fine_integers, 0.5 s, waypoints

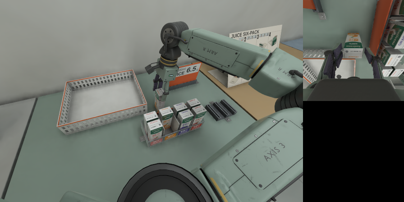R 631 84 936, -8 12 -99, -83 -56 0, 64. Base. Head 15 48. Camera 232 20 1323, 65 17 -74, 26 -97 0
63113,8384,93630,-27159,14329,1939,6399,0,0,0,2604,8362

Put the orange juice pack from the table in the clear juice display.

63061,8577,94030,-27765,14649,-10,6702,-6,-17,0,2600,8337
